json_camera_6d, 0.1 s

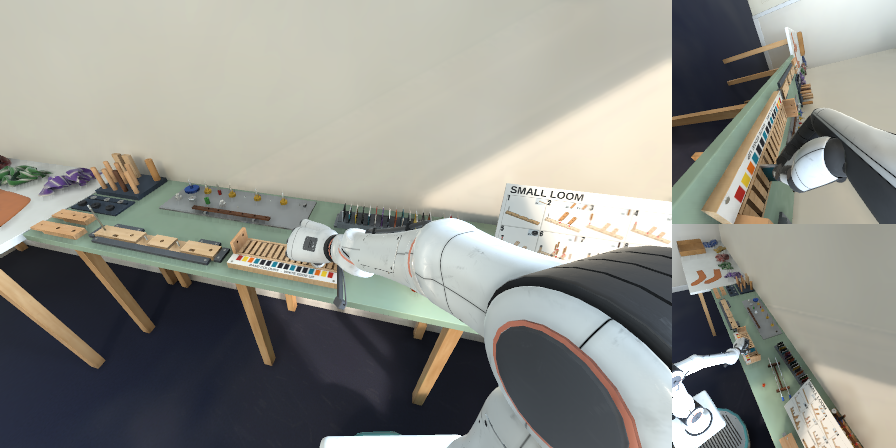R -70 92 798, 6 19 98, -96 -24 11, 0, tips 21 56 177, 23 78 179, 9 62 105, -14 57 94, -30 55 85. Camera 643, 0 -78 -62
{"arm": {"position": [-0.070, 0.092, 0.798], "rotation": [-0.259, 0.951, -0.167, -0.964, -0.243, 0.106], "gripper": 0.000, "thumb": [0.021, 0.056, 0.177], "index": [0.023, 0.078, 0.179], "middle": [0.009, 0.062, 0.105], "ring": [-0.014, 0.057, 0.094], "little": [-0.030, 0.055, 0.085]}}

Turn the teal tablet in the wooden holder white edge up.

{"arm": {"position": [-0.070, 0.092, 0.798], "rotation": [-0.259, 0.951, -0.167, -0.964, -0.244, 0.106], "gripper": 0.000, "thumb": [0.022, 0.059, 0.175], "index": [0.023, 0.073, 0.177], "middle": [0.009, 0.062, 0.105], "ring": [-0.014, 0.057, 0.093], "little": [-0.030, 0.056, 0.084]}}
